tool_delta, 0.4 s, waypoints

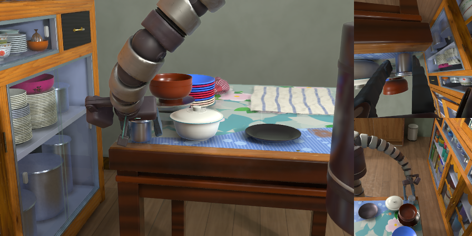R -135 385 1198, -7 62 78, -100 1 -10, 70. Camera 419, 0 28 96, 100 0 0

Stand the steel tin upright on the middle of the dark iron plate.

R497496511499500500500
